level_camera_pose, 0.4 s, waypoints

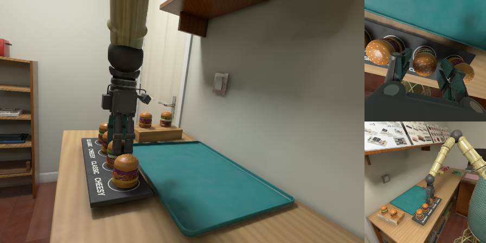R -147 191 511, 0 100 0, 48 0 -88, 69. Base. Camera 285, 3 21 98, 99 -14 0
R463548378500600500548500412069 B500500500

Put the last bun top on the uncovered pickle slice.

R463546378500600500548500412069
